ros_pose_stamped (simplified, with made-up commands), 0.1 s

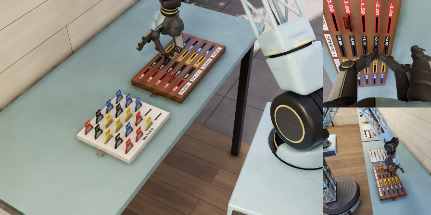R 608 -419 75, 10 -2 -99, 98 -14 11, 6, tips 0 -17 175, 30 99 175, 0 12 178, -30 99 175. Camera 69 738 996, 32 -65 -69, -91 -41 -4
pose: {position: {x: 0.6075, y: -0.4188, z: 0.0748}, orientation: {x: 0.754, y: 0.655, z: 0.034, w: 0.041}}
gripper: {position: 0.0062}
thumb: {thumb_x: 0.0000, thumb_y: -0.0172, thumb_z: 0.1753}
index: {index_x: 0.0303, index_y: 0.0990, index_z: 0.1752}
middle: {middle_x: 0.0000, middle_y: 0.0122, middle_z: 0.1780}
ring: {ring_x: -0.0303, ring_y: 0.0990, ring_z: 0.1752}

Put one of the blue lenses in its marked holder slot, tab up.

pose: {position: {x: 0.6067, y: -0.4037, z: 0.0856}, orientation: {x: 0.754, y: 0.655, z: 0.034, w: 0.041}}
gripper: {position: 0.0098}
thumb: {thumb_x: 0.0000, thumb_y: -0.0188, thumb_z: 0.1753}
index: {index_x: 0.0303, index_y: 0.1130, index_z: 0.1662}
middle: {middle_x: 0.0000, middle_y: 0.0150, middle_z: 0.1780}
ring: {ring_x: -0.0303, ring_y: 0.1130, ring_z: 0.1662}
